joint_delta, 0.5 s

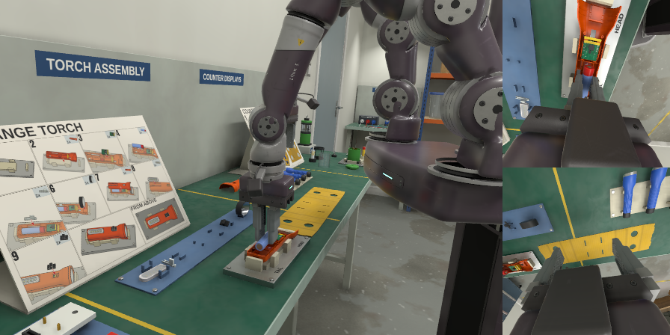R joints 24 5 25 118 -1 32 1, 334 -310 179, 0 -1 -100, -40 -92 1, 94. L joints -12 28 28 106 17 20 -117, 383 95 65, -5 -9 -99, -91 41 1, 17. Torso joints 732. Base. Camera 408 771 350, 2 -98 -22, -100 -3 5

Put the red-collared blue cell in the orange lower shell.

L468520488517357452668496 B500500500
